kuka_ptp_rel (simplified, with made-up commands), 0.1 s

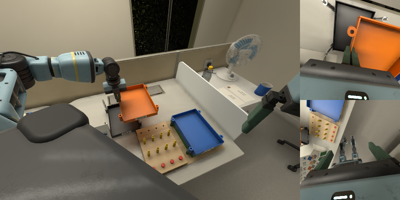R joints 113 29 -62 116 -69 115 -87, 347 -116 455, 0 0 -100, 0 -100 0, 110. L joints 113 72 -111 99 90 -76 -102, 442 457 192, 0 1 -100, 79 -62 -1, 3. Torso joints 482. Base. Head 32 44. Camera 128 44 658, 61 38 -69, 53 -85 0

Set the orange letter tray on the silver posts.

L: PTP_REL {A1 -0.28, A2 2.18, A3 0.57, A4 -1.60, A5 0.08, A6 -0.37, A7 -3.72}
L: GRIP(0.0)
